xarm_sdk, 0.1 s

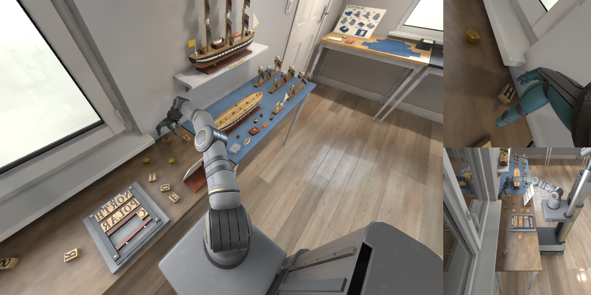R 636 -188 55, 0 0 -100, 81 59 0, 81, tips 12 -10 103, 18 89 104, 4 89 105. Base. Head -48 50. Camera -8 100 697, 43 -48 -76, -75 -67 0
arm.set_servo_cartesian([636.4, -188.0, 54.9, 179.8, 0.1, 126.3])
arm.set_gripper_position(850)
arm.move_thumb(12.5, -10.5, 103.2)
arm.move_index(17.9, 88.9, 104.1)
arm.move_middle(3.7, 89.3, 105.0)
base.move(0.0, 0.0, 0.0)
head.move(-48.3, 49.5)

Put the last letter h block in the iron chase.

arm.set_servo_cartesian([635.0, -186.7, 51.5, 180.3, 0.2, 125.3])
arm.move_thumb(12.5, -10.8, 103.4)
arm.move_index(17.9, 88.3, 104.6)
arm.move_middle(3.7, 89.5, 105.0)
base.move(0.0, -0.1, 0.0)
head.move(-48.2, 49.5)
